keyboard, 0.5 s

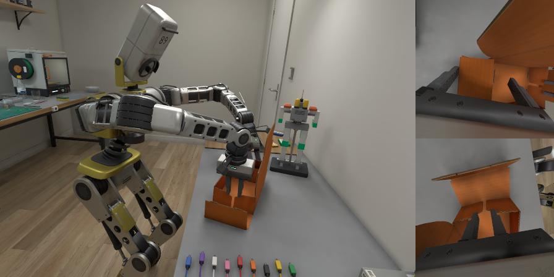R 113 413 681, 6 99 13, -94 1 35, 27. L 226 416 891, 24 86 -46, -47 -31 -83, 110. Base. Camera 488, 2 33 95, 100 -6 0

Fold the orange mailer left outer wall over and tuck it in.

R> z3 L> a24 r26 s32 k10 e5 l3 x1
